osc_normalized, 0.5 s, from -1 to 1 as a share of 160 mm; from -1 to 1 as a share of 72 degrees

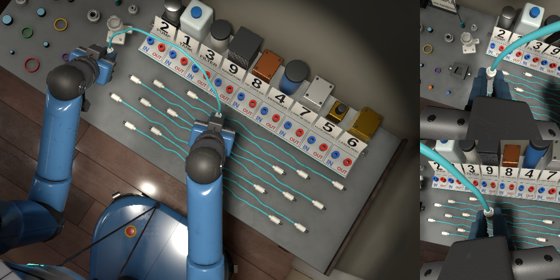R 491 1 315, 56 19 -81, 28 -96 -3, 14. L 494 317 314, 58 11 -81, 13 -99 -4, 14. Base. Camera 274 -115 1497, 14 9 -99, 52 -86 0

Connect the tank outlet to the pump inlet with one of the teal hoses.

[0.430, 0.712, 0.131, 0.029, -0.044, 0.119, 0.99, 0.403, 0.018, 0.139, 0.001, -0.047, 0.053, 1.00, 0.000, 0.000, 0.000]
